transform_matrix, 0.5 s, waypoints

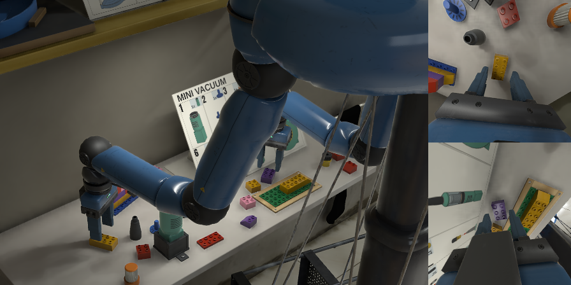R 448 -224 53, 1 0 -100, -87 -49 0, 41. L 510 298 54, 0 0 -100, -47 88 0, 49. Base. Camera -613 960 1132, 62 -57 -54, -66 -75 3
right matrix: 0.491 -0.871 0.005 0.448 -0.871 -0.491 -0.003 -0.224 0.005 -0.003 -1.000 0.053; gripper: 0.041
left matrix: -0.882 -0.470 0.001 0.510 -0.470 0.882 0.000 0.298 -0.001 0.000 -1.000 0.054; gripper: 0.049
base: 0.000 0.000 0.000

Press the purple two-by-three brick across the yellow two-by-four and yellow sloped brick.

right matrix: 0.499 -0.867 -0.001 0.449 -0.867 -0.499 0.003 -0.223 -0.003 -0.001 -1.000 0.029
left matrix: -0.882 -0.471 0.002 0.510 -0.471 0.882 0.001 0.297 -0.002 0.000 -1.000 0.054
